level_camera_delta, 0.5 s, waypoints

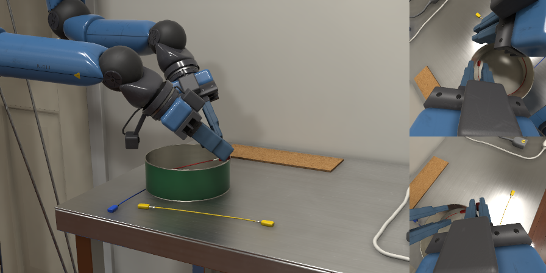R 25 298 992, 75 66 5, 13 -6 -99, 10. L 4 295 1070, 36 76 -55, -93 32 -17, 20. Camera 389, -1 27 96, 100 2 0

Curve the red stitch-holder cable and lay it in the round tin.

R495501530483450501490 L491466541485475511507
